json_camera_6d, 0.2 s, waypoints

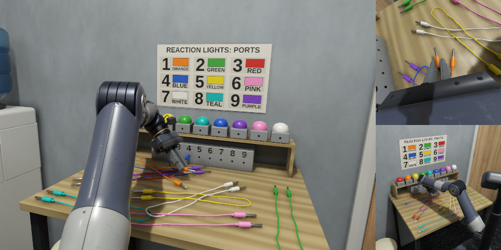R -20 138 835, 55 81 -18, -49 14 -86, 12. Base. Camera 1175, 3 -98 -20
{"arm": {"position": [-0.020, 0.138, 0.835], "rotation": [0.674, -0.563, -0.479, -0.490, 0.145, -0.860], "gripper": 0.012}, "base": [0.000, 0.000, 0.000]}

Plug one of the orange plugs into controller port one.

{"arm": {"position": [-0.035, 0.131, 0.848], "rotation": [0.751, -0.594, -0.288, -0.228, 0.177, -0.958], "gripper": 0.000}, "base": [0.000, 0.000, 0.000]}
